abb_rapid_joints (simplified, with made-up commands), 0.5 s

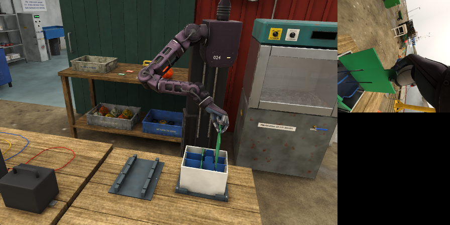R joints 24 49 -50 120 40 -43 -28, 446 -87 1097, 50 -1 -87, 23 97 12, 0, tips 12 36 104, 20 46 105, 5 46 105, -8 33 51, -17 32 46. Torso joints 930. Base. Camera 1254 -410 1570, -90 11 -43, 11 99 4
MoveAbsJ [23.7,48.6,-49.6,119.5,40.4,-43.0,-27.7], v10, fine, tool0;
g_MoveTo 0.0;
Set_thumb [12.4,36.0,103.7];
Set_index [19.8,46.1,105.2];
Set_middle [5.4,46.1,104.9];
Set_ring [-8.2,33.1,50.9];
Set_little [-16.9,31.7,45.6];
Set_torso [930.1];
Set_base [0.0,0.0,0.0];

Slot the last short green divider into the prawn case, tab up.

MoveAbsJ [22.9,48.1,-50.0,118.5,39.2,-42.0,-28.1], v20, fine, tool0;
Set_thumb [19.6,72.9,78.7];
Set_index [15.6,26.2,94.5];
Set_middle [3.6,27.2,92.9];
Set_ring [-8.4,33.4,51.2];
Set_little [-16.4,31.6,45.4];
